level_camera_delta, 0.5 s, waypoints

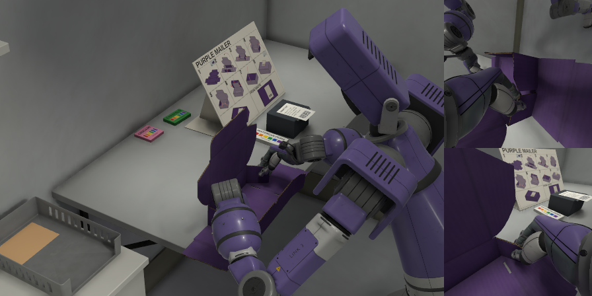R 121 1229 1763, -58 81 -6, -13 -2 99, 0, tips 16 40 124, 22 52 125, 4 52 124, -13 51 121. L 2 1218 1524, -50 76 42, -80 -22 -56, 0, tips 20 -40 124, 21 -53 126, 5 -48 122, -10 -37 113. Base. Camera 1273, 0 54 84, 100 0 0

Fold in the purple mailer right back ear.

R511504488499514499500t502533483i497481490m500492496r501495498 L503509498498500497500t500466482i499523488m500504498r497488508 B500500500
